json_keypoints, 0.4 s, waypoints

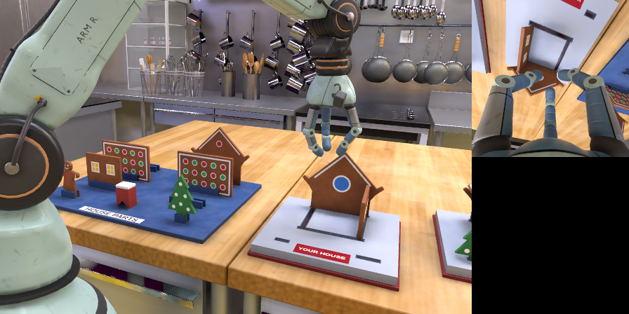R 419 -343 189, 5 -5 -100, 17 98 -4, 30, tips 0 -23 146, 20 11 146, -20 11 146. Base. Camera -362 -467 385, 88 37 -28, 40 -92 3
{"arm": {"points": [413.1, -336.9, 308.7, 415.1, -367.8, 190.0, 423.8, -318.3, 187.9], "thumb": [0.0, -23.4, 146.2], "index": [20.1, 11.5, 146.2], "middle": [-20.0, 11.4, 146.4]}, "base": [0.0, 0.0, 0.000]}

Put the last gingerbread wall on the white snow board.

{"arm": {"points": [408.5, -182.2, 301.4, 398.7, -208.8, 182.2, 425.4, -166.1, 181.1], "thumb": [0.0, -23.5, 146.2], "index": [20.2, 11.5, 146.2], "middle": [-20.2, 11.4, 146.3]}, "base": [-0.2, 0.0, 0.000]}
